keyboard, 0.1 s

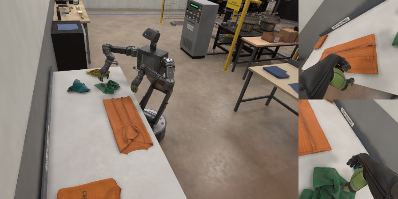R -364 1041 1768, 0 100 0, -59 0 -81, 60, tips 15 9 125, 21 84 126, 4 84 125, -12 85 122, -28 87 109. L -56 1049 1624, 0 100 0, 58 0 81, 29, tips 14 -25 124, 21 -69 125, 4 -69 125, -13 -70 122, -28 -72 110. Base. Camera 2001, 5 58 81, 100 -8 0

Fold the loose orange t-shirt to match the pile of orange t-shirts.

R> d1 s3 q1 L> a1 q1 thumb 0 1 0 index 0 -1 0 ring 0 -1 0
